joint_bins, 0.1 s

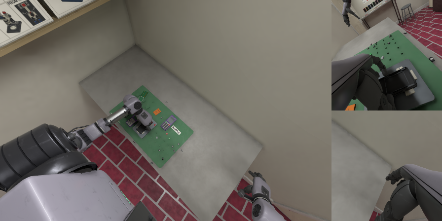R joints -9 36 105 -151 56 -170, 428 -319 131, 0 0 -100, 100 0 0, 96, tips 15 -12 123, 26 105 124, 5 106 125, -16 106 122, -40 102 103. L joints -14 26 98 62 -83 -82, 275 315 22, -10 1 -99, -12 99 2, 27, tips 15 -18 109, 24 -76 110, 5 -45 63, -12 -43 55, -28 -39 51. Torso joints 621. Base. Head 45 68. Camera 201 40 889, 27 27 -92, 70 -71 0

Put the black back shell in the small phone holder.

128 128 128 128 128 128 255 128 128 128 128 128 128 128 128 128 128 128 128 128 128 128 128 128 128 128 128 128 76 128 128 128 128 128 128 128 128 128 128 128 128 128 128 128 128 128 128 128 128 128
